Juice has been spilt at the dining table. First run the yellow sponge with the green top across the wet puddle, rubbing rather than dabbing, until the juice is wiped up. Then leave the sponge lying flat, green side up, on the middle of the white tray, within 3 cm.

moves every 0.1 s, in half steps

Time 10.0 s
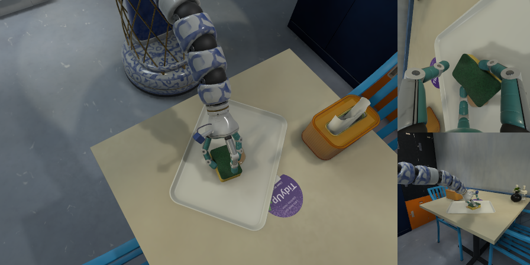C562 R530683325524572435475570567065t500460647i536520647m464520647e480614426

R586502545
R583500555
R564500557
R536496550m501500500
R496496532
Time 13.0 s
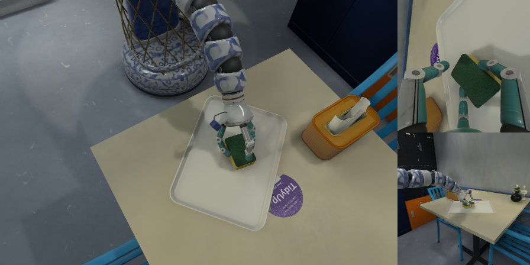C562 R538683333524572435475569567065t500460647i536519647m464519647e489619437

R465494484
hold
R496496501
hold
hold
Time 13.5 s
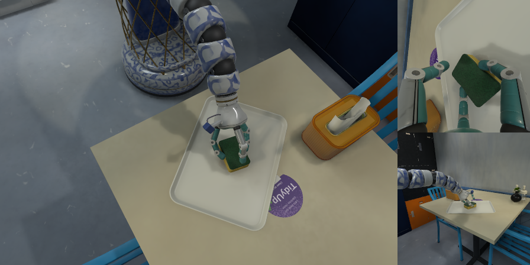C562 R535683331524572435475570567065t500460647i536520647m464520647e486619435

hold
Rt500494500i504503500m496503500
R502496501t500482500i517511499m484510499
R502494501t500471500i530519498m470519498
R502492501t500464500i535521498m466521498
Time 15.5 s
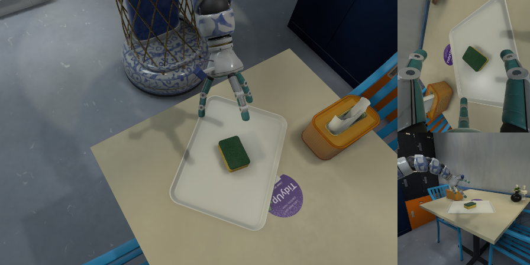C562 R528653350524572435475570567142t500418647i571541647m429541647e499611462

hold
hold
R501498503
hold
hold
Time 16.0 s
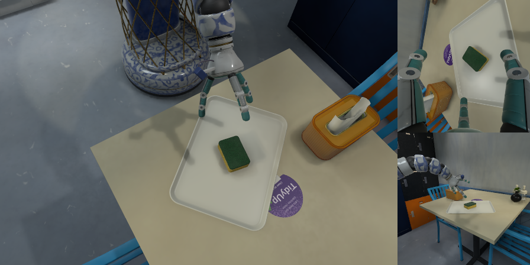C562 R528653350524572435475570567142t500418647i571541647m429541647e500612461

hold
hold
hold
hold
hold
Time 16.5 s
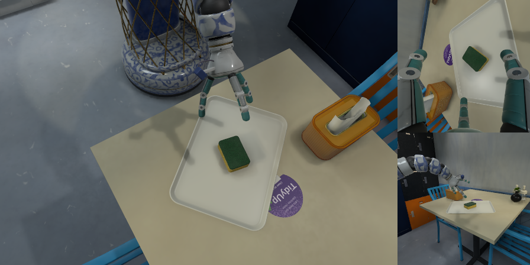C562 R528653350524572435475570567142t500418647i571541647m429541647e500612461

hold
hold
hold
hold
hold
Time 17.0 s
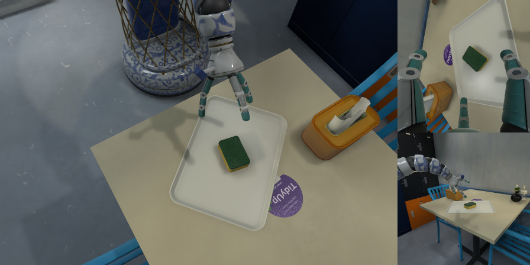C562 R528653350524572435475570567142t500418647i571541647m429541647e500612461

done
